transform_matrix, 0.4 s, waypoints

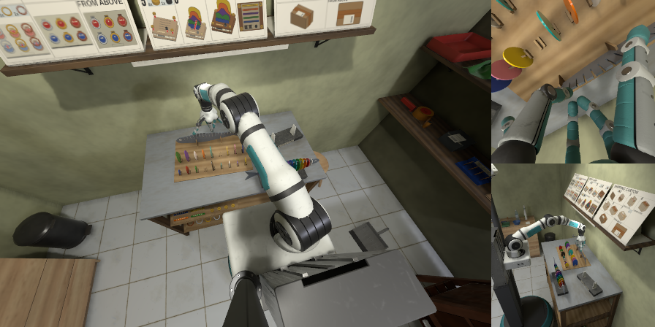R 744 201 141, 0 -1 -100, 100 -6 0, 12, tips 0 -14 147, 108 -35 134, 9 11 146, -9 11 147, -110 -35 132. Base. Head -14 59. Camera 10 172 896, 50 -12 -86, -24 -97 0
matrix: 0.059 0.998 0.003 0.744 0.998 -0.059 -0.006 0.201 -0.006 0.004 -1.000 0.141; gripper: 0.012; thumb: 0.000 -0.014 0.147; index: 0.108 -0.035 0.134; middle: 0.009 0.011 0.146; ring: -0.009 0.011 0.147; little: -0.110 -0.035 0.132
base: 0.000 0.000 0.000
head: -0.243 1.032

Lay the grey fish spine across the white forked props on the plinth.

matrix: 0.059 0.998 0.002 0.750 0.998 -0.059 -0.007 0.243 -0.007 0.003 -1.000 0.132; gripper: 0.013; thumb: 0.000 -0.013 0.146; index: 0.112 -0.036 0.130; little: -0.113 -0.036 0.128
